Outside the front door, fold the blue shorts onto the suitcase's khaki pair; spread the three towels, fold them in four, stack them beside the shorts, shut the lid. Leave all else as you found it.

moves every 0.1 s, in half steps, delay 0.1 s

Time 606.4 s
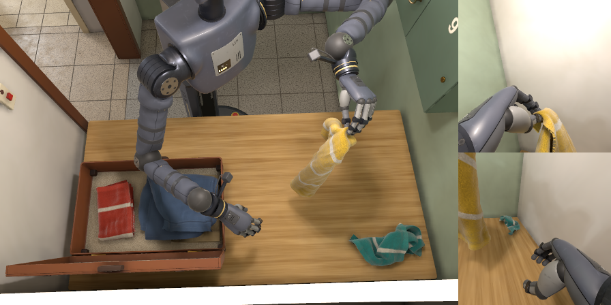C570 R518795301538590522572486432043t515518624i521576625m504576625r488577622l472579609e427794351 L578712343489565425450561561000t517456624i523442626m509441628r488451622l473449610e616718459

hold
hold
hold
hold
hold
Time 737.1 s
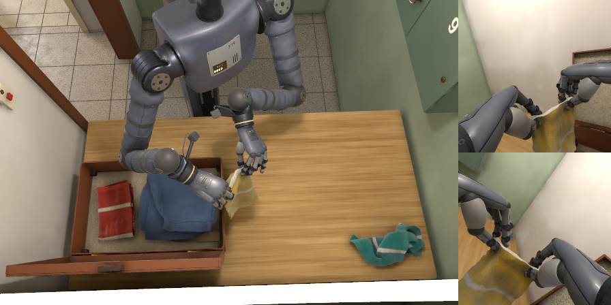C570 R495765312534593485581463455002t522536625i522554627m509553626r487547622l472549609e413789353 L509765330478576439438538569002t513464624i522448626m509445628r488454620l472417610e558789411

R497500501500502500500 B497500434
B497500429
L496498502 B496500425
B496500422
B496500420
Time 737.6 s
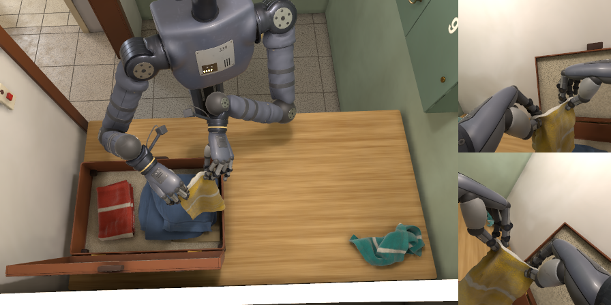C570 R461765313530593477567463436002t521536625i522554627m509554626r487547622l472549609e392789374 L479765328463576446457538582003t514464624i522448626m509446627r488455619l472417610e546789394

B496500418
B496500418
B496500418
B496500419
B496500422
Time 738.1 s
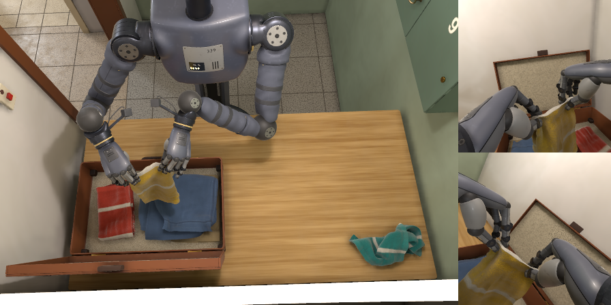C570 R422765327521593469545463419003t521536625i522554627m509554626r487547622l472549609e374789406 L444765335449576460484538591003t515465624i522448626m508446627r488456619l472417610e528789378

B497500426
B497500431
B497500436
B497500442
B497500449
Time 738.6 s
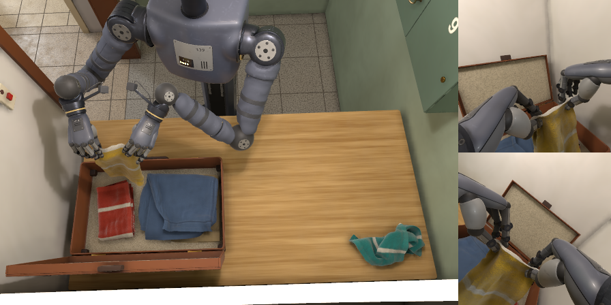C570 R392765348512593464521463410003t520536625i522554627m509554626r487547622l472549609e368789437 L415765350440576475509538592003t515465624i522448626m508447627r488456619l472417610e508789369

B497500456
R501500498 L504500498 B498500464
B499500473
R502500497 L504500498 B499500482
L504498498 B499500491
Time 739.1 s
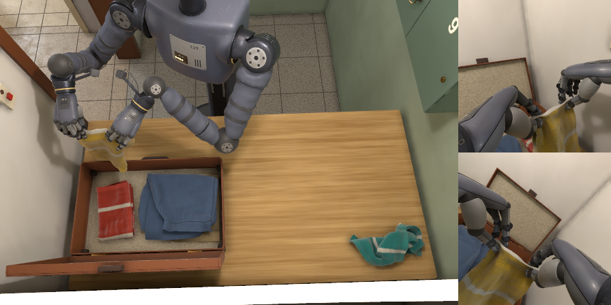C570 R378765364507593463507463408003t520536625i522554627m509554626r487547622l472549609e368789455 L402765362437576484523538590002t516465624i522448626m508447626r488456619l472417610e496789366

hold
hold
L503500499
hold
hold
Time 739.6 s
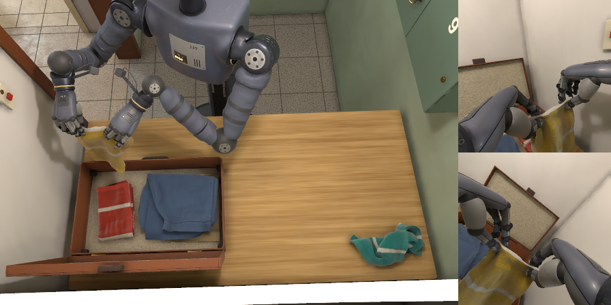C570 R377765365506593463505463407003t520536625i522554627m509554626r487547622l472549609e368789457 L401765364436576485525538589002t516465624i522448626m508447626r488456619l472417610e495789366

L500500500500500500500
hold
hold
L502498501
hold
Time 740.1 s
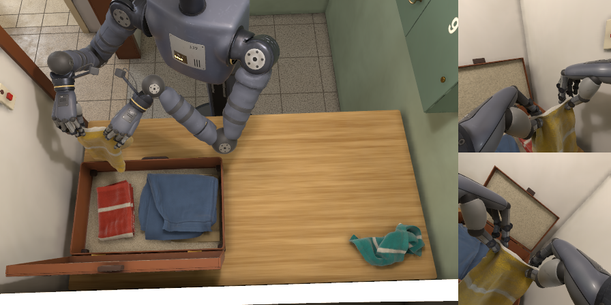C570 R377765365506593463505463407003t520536625i522554627m509554626r487547622l472549609e368789457 L401765364436576485524538589002t516465624i522448626m508447626r488456619l472417610e495789366

hold
hold
hold
hold
hold
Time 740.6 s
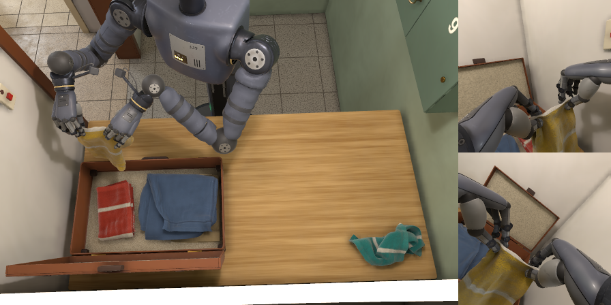C570 R377765365506593463505463407003t520536625i522554627m509554626r487547622l472549609e368789457 L401765364436576485524538589002t516465624i522448626m508447626r488456619l472417610e495789366

hold
hold
hold
hold
hold
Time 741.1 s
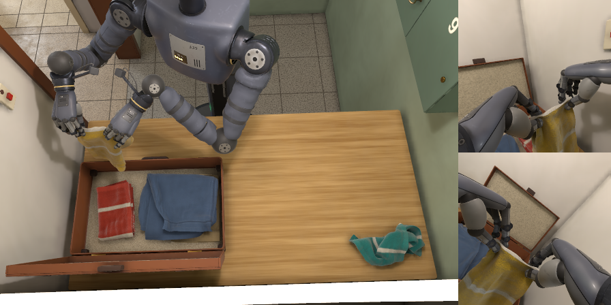C570 R377765365506593463505463407003t520536625i522554627m509554626r487547622l472549609e368789457 L401765364436576485524538589002t516465624i522448626m508447626r488456619l472417610e495789366

hold
hold
hold
hold
hold
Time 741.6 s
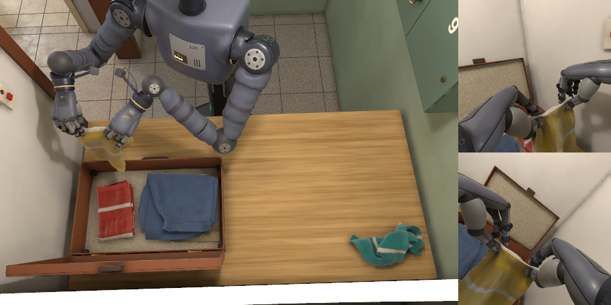C570 R377765365506593463505463407003t520536625i522554627m509554626r487547622l472549609e368789457 L401765364436576485524538589002t516465624i522448626m508447626r488456619l472417610e495789366

hold
hold
R500500507504502501500 L499500504506502499500e499496494
R498502513512504501500 L498502511511504495500e493490488
R497506522519506501500 L496506517517508492500e491484484
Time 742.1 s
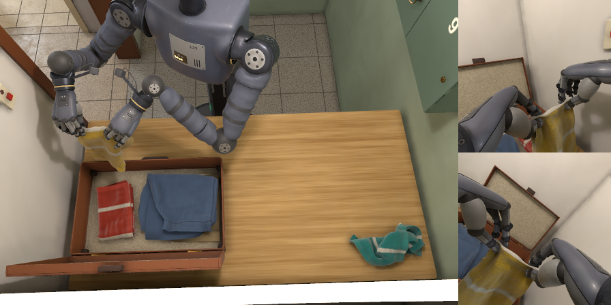C570 R377765366506593464505464407003t520536625i522554627m509554626r487547622l472549609e367789457 L400765364436576487525536590002t516465624i522448626m508447626r488456619l472417610e494789366

R495508528524508500500 L494508523523510491500e489480481
R494508530524510500500 L494506523524510492500e487478479
R494508530524510500500 L494508523524510492500e489478481
R497508529527510499500e464462503 L494510523526510491500e491478482
R497510527527508499500e457450514 L495510521526510491500e493478481
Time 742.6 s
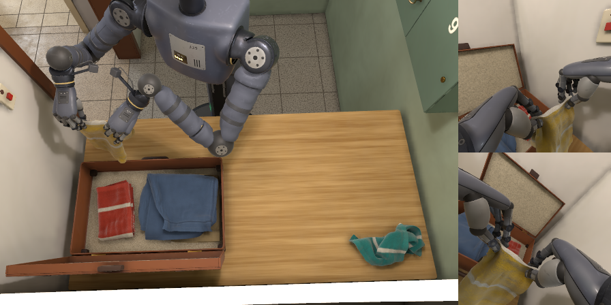C570 R376767374504598483498483401003t520536626i522554627m509554626r487547622l472549609e361783456 L399767370442581507534517593003t516466624i522449626m508448626r488456619l472417610e491784361

R496518524522506500500e462454525 L495516518522508493500e501482481
R497526519517506500500e474464531 L495526514516506494500e507486478
R498534513512504501500e490484529 L499534512511504495500e515492481
R500540507507500500500 L501540506507500497500t506455474e519502493
R501544506506498499500 L502544504507500497500e519514503
